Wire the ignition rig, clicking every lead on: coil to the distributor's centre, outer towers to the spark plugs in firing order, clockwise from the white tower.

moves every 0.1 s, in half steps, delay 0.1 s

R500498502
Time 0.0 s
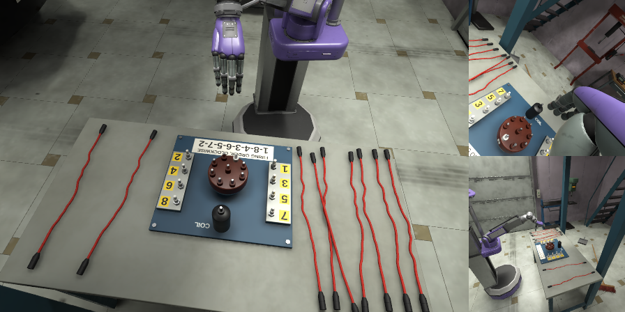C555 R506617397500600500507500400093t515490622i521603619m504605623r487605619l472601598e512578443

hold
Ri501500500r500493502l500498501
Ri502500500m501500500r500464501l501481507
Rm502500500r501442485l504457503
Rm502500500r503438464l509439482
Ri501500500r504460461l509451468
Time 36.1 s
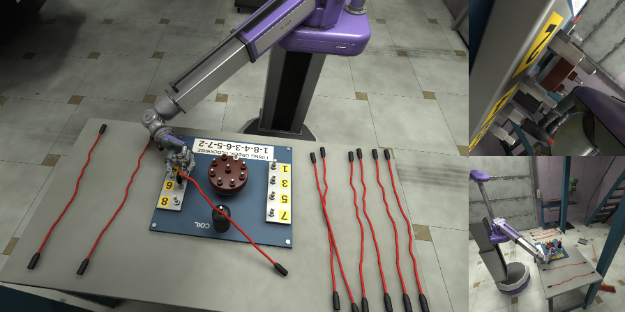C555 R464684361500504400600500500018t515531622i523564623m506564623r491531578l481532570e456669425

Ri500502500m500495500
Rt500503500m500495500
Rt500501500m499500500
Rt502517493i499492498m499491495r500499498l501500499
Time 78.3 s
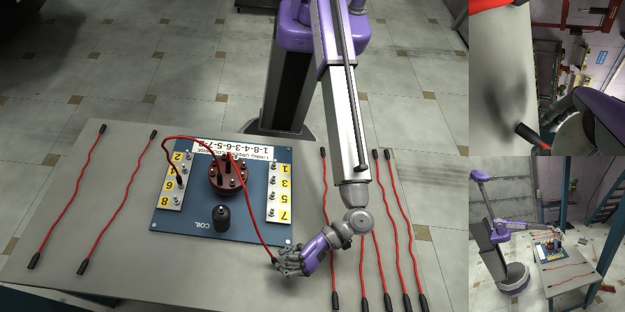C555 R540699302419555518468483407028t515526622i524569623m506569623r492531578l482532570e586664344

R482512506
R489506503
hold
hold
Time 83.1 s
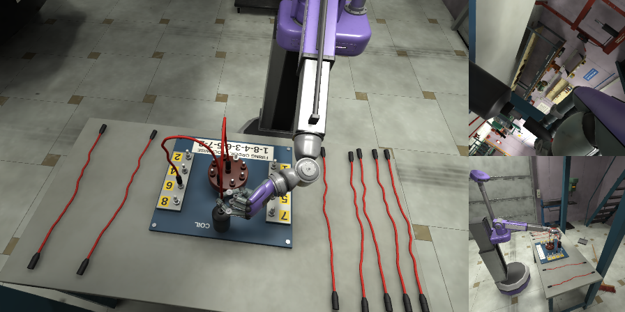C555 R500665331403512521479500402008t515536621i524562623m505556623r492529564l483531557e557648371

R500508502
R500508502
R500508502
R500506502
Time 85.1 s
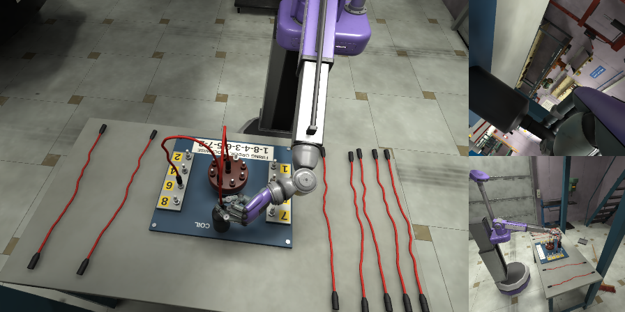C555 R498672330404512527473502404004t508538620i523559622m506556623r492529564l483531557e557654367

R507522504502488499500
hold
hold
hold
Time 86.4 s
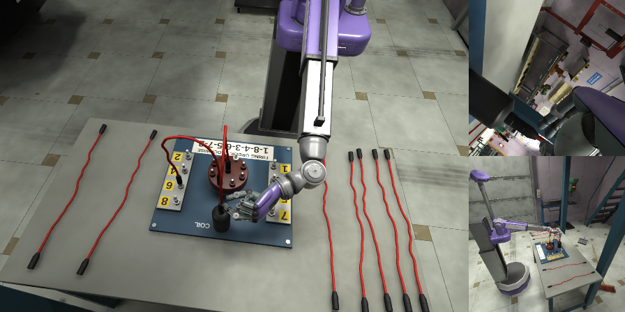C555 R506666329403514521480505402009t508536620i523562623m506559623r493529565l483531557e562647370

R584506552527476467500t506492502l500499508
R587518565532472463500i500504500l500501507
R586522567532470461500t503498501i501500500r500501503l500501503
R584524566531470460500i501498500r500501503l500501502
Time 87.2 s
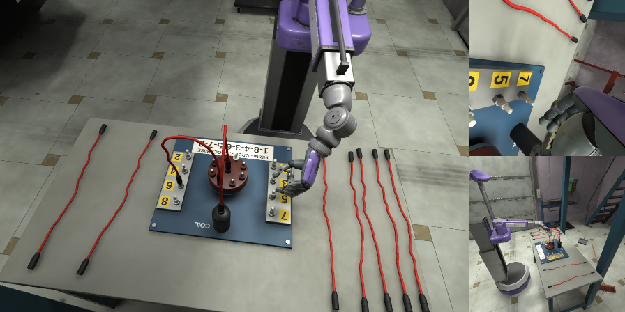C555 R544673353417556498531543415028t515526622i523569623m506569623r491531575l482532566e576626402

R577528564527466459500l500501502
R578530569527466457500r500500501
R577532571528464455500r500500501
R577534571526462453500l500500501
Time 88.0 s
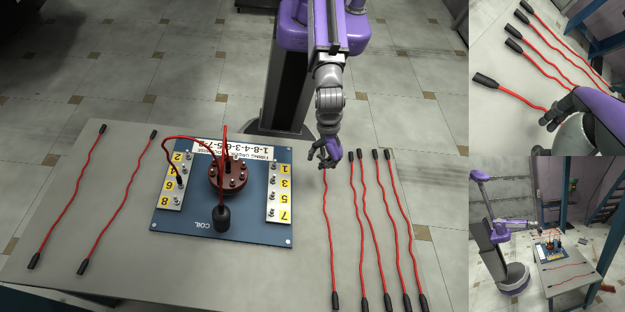C555 R579688382467594494589529465028t515526622i523569623m506569623r491531578l482533570e571628416

R552526558515470465500
R540520547512476470500
R528514536510482478500
R513508522505492487500
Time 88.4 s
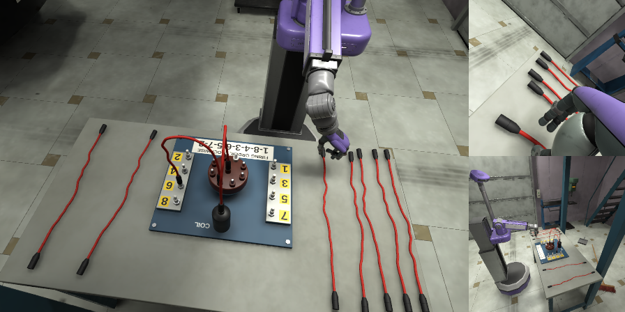C555 R590693393489599498598511485028t515526622i523569623m506569623r491532578l482533570e570633418

hold
R500500502
hold
hold
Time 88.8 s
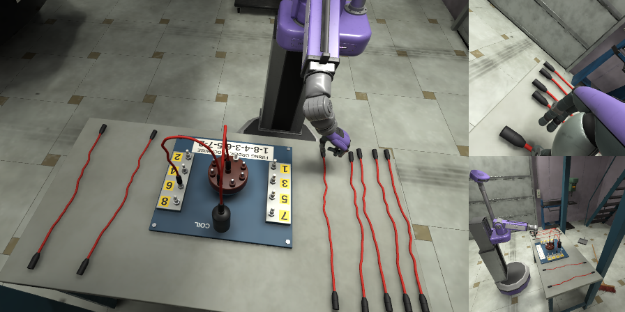C555 R592694395494600500599506489028t515526622i523569623m506569623r491532578l482533570e569635418

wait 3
R500502500
hold
hold
R498498501
R496506509500496500500
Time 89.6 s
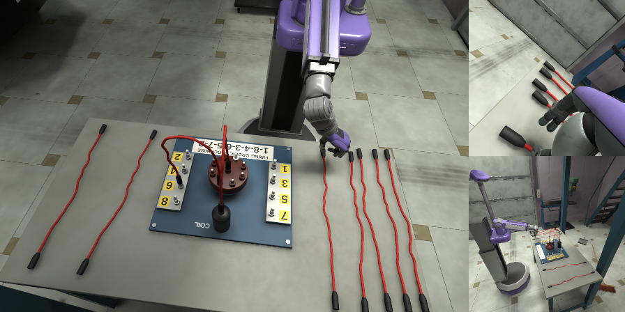C555 R592695395494600500599506489028t515526622i523569623m506569623r491532578l482533570e569635418

R491524518502490500500
R490536522502490500500
R493542519
R497538512500498500500
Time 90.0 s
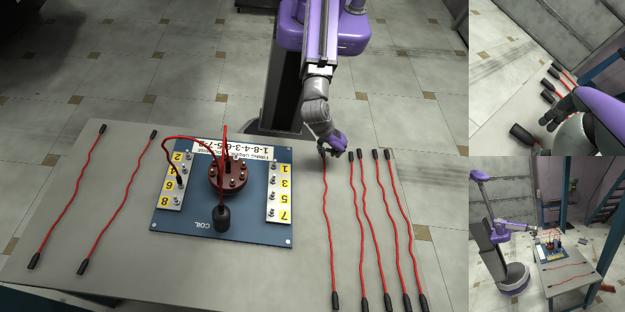C555 R591699398494600501600506494028t515526622i523569623m506569623r491532578l482533570e568639419

R497530505
R497518503
hold
R498504501
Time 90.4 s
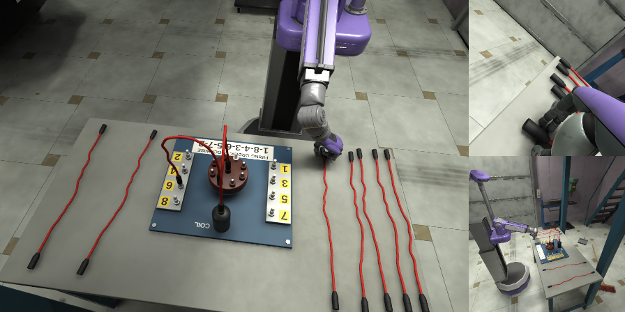C555 R590706400495600500600505495027t515526622i523569623m506568623r491532578l482533570e568644420

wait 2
Rt500504500i500494500m500497501
Rt500506499i500493499m500496500
Rt500505500i500493499
Rt500505500i500495499m500495500
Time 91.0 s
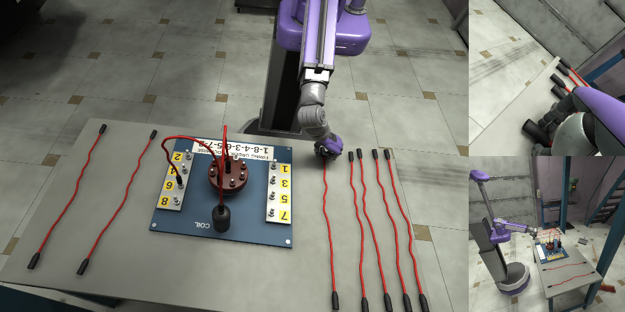C555 R590705400495600500600505495022t515529622i523564623m506567623r491532578l482533570e568644420

hold
Rt500499500i500503500m500496500
Rm500495500
hold
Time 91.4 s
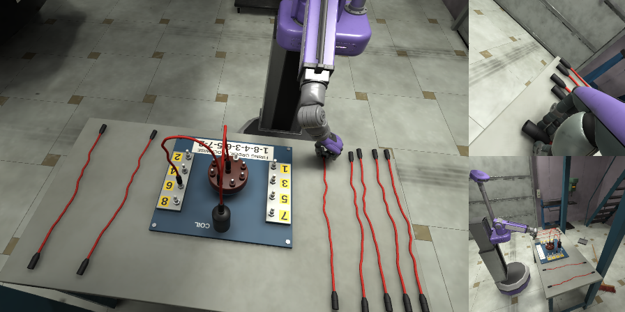C555 R590706400495600500600505495016t515532622i524561622m506564623r491532578l482533570e568644420

Ri500503501m500496501
Rm500496501
Ri500502500m500496500
Rm500495500
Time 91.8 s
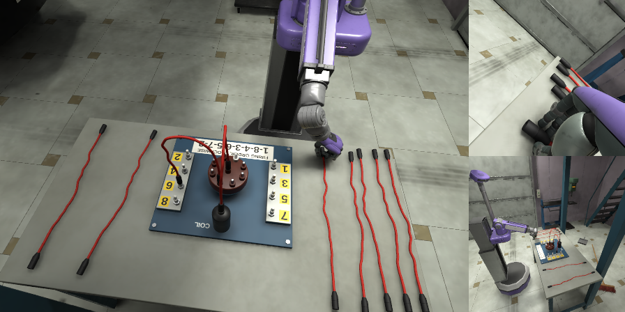C555 R590706400495600500600505495017t515530622i523566623m506558623r491532578l482533570e568644420

Rt501503499i500497499m500499499
Rt502516494i499490498m500494497r500499497l501499499
Rt504529487i498483496m499488493r500499496l501499497
Rt504535482i497481494m499482490r500499496l502499496
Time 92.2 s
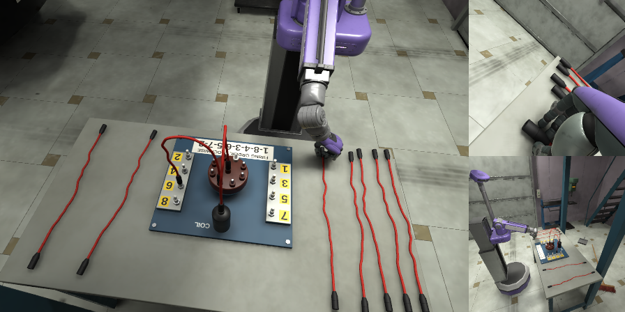C555 R590706400494600500600506495011t516533621i523562622m506557622r491531577l482532569e568644420

Ri498483495r500499496l502499496
Rm500483491r500499496l502500496
Rt505533482i498482494r500499496l501499496
Rm499482491r500499496l501499496
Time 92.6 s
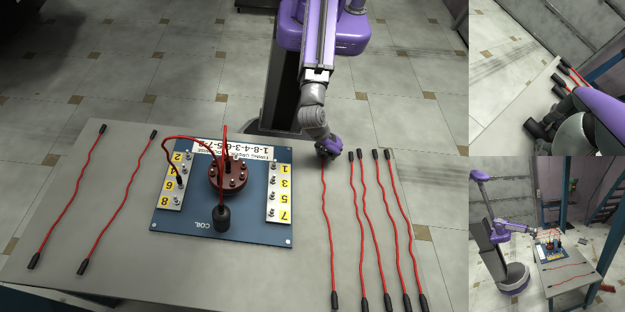C555 R590706400494600500600506495008t515535621i524560622m505556622r491530574l483531565e568645420

Rt505534482i497482494r500499496l500499496
Rm499482491r500499496
Rt504535481i497482494m498482491r500499496l500500498
Rt504536480i497481493m497481490r500500496l501501498
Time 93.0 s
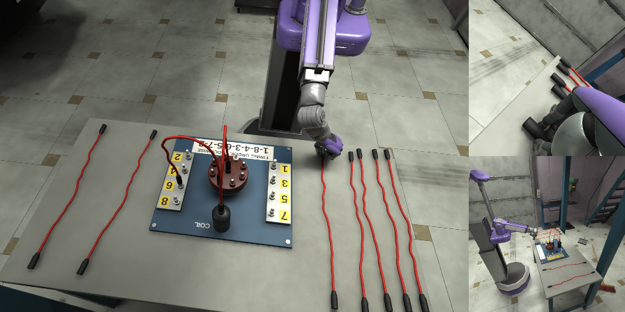C555 R590706399494600500600506495008t517534621i524559622m507555622r492529569l483530559e568644420

hold
R498498500t504537480r500500496
R498480500t504538480m498480490
R498460501504500501500
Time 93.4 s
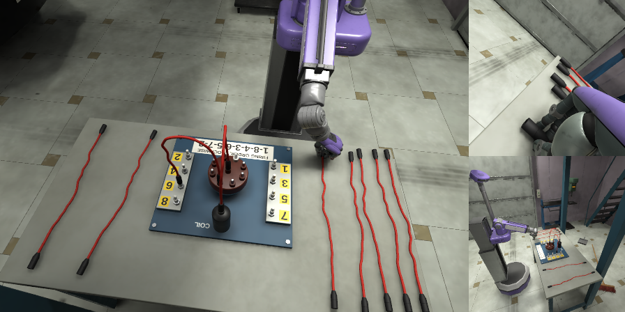C555 R590706400494600500600506495008t516533622i526558622m506555622r492529566l484531557e568644420

R495454503508504510500t504533485i495485495m498482492r500500497l500500499
R490462506512508519500t504531487i495487496m498483492
R484484504516512527500i496486495l500500501
R481502501517514533500l500500501
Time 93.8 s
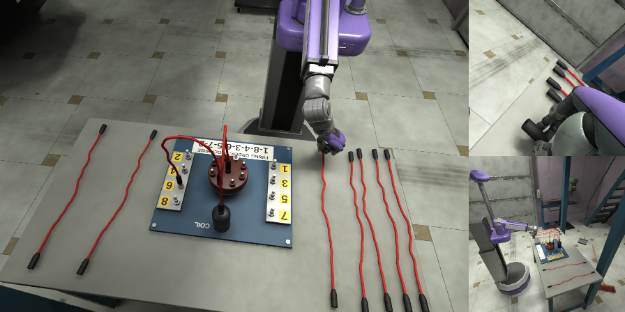C555 R589698400487599506599513493008t515532623i524557622m507554624r492528564l483531556e570637419

R479510501513516538500
R479508501509516537500t504536482i496484494m498482490
R479504501505518536500t505539480i496483494m498480489
R477502501503518538500t506542477i495481493m498478488
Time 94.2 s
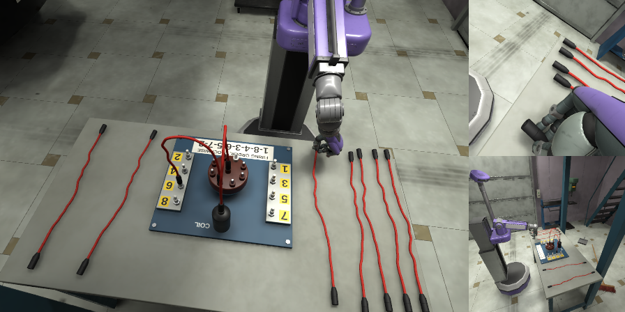C555 R584699401464591518591539484008t515532623i524557622m506554624r492528564l483531556e577635416

R477500501501518539500
R476498498497518538500i497481492m497478487
R475494494493518537500
R474490489489516536500
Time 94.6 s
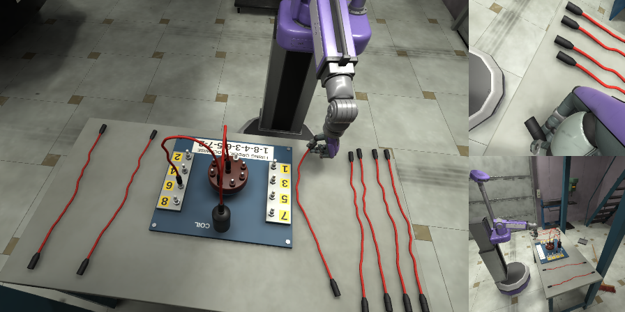C555 R578699401443578525573562473006t519532624i517557621m506550623r492528564l483531556e584635416

R471486485485516537500
R467482482482516539500t500539479i503482493m498483490
R465478477478516538500t501542476i503480492m498482488
R463474474474514537500
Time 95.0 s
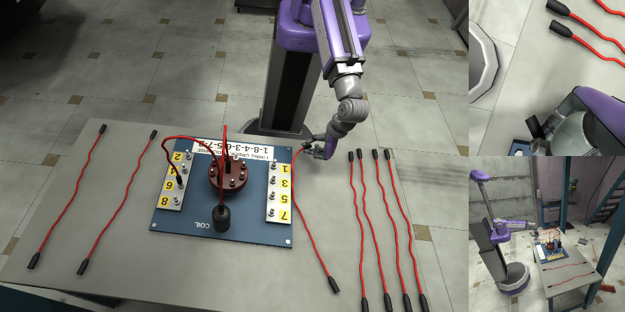C555 R570695397425561526546577455007t520533624i520558622m506550623r492528564l483531556e591635417

R458470471470512538500
R456468469468510537500m498482489
R453466466467508535500
R449466465465506533500
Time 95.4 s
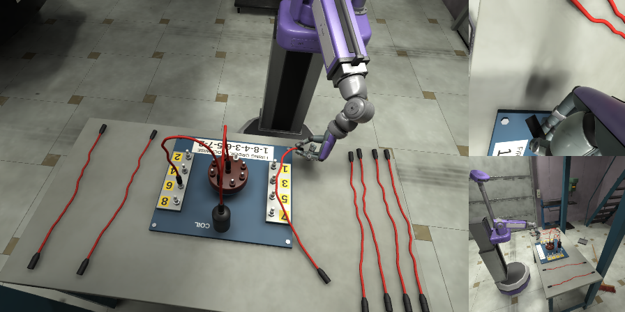C555 R561688390413544522521573435006t521533623i518558621m506550623r492528564l483531556e594636418

R443466463464504530500
R442466461464502528500
R438468460465498526500
R434470459464494522500
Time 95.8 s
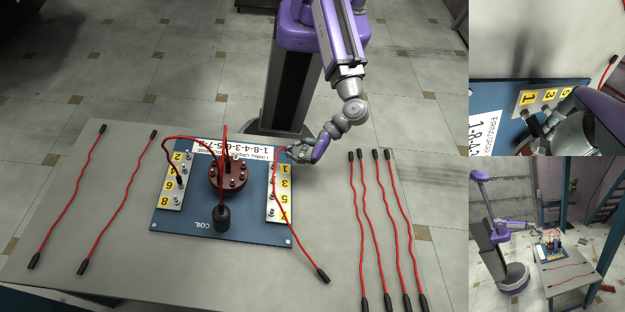C555 R551681382407532516506559419006t521533623i518558621m506550623r492528564l483531556e591638418

R430472458462490519500
R424472456463486518500
R422470456463482516500
R420468457464480514500
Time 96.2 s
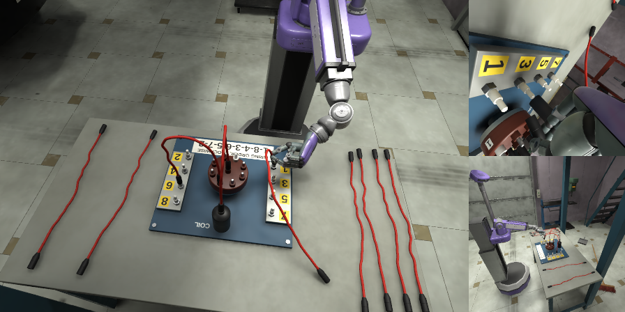C555 R537674372402522503505536407006t521533623i518558621m506550623r492528564l483531556e582641418

R421470462467480510500
R424474465471480507500
R432480469476482506500
R437486470480484505500
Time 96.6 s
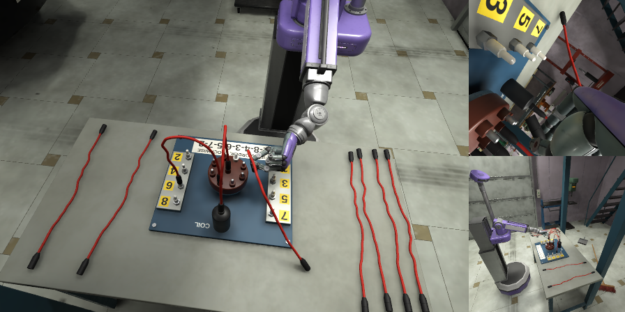C555 R521668362402513486516513402006t521533623i518558621m506550623r492528564l483531556e568644419

R446492476485486502500
R455502481489490501500
R466514487494492500500
R473522491496496499500
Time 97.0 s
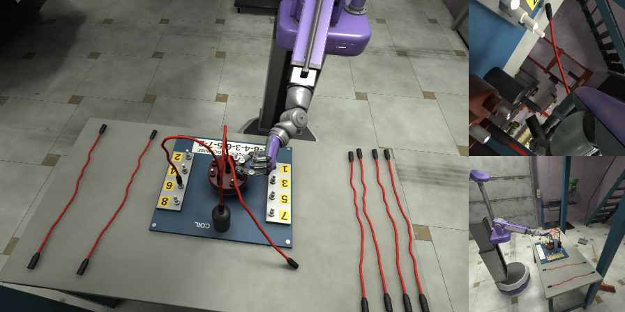C555 R510666356404509475525502403006t521533623i518558621m506550623r492528564l483531556e556647417

R484516496498498500500t499535483i503483495m498486492
Rt498532485i503485495m499487493
hold
Rm498486492
